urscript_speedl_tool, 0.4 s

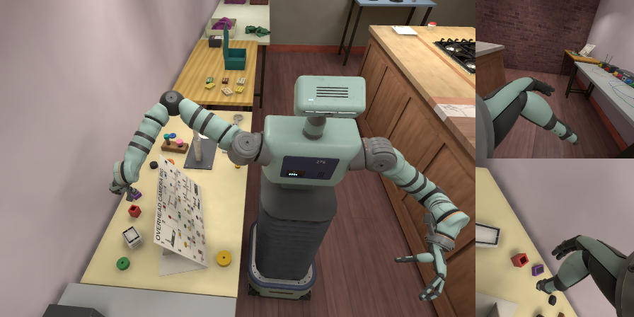R -445 793 621, 13 93 34, -99 11 9, 55, tips 13 5 104, 18 73 106, 3 73 105. L 465 725 267, -80 57 -18, -20 2 98, 81, tips 13 10 103, 18 -89 104, 3 -89 105. Base. Camera 1762, -1 70 71, 100 1 0

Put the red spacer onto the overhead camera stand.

speedl(in_tool([0.033, 0.089, 0.217, -0.01, -0.33, 0.38]), a=5) # right
rq_move(79) # right
set_thumb([0.000, 0.000, 0.000]) # right
set_index([0.000, 0.000, 0.000]) # right
set_middle([0.000, 0.000, 0.000]) # right
speedl(in_tool([0.000, 0.000, 0.000, 0.00, 0.00, 0.00]), a=5) # left
rq_move(0) # left
set_thumb([0.000, 0.000, 0.000]) # left
set_index([0.000, 0.000, 0.000]) # left
set_middle([0.000, 0.000, 0.000]) # left
set_base([0.000, 0.000, 0.000])
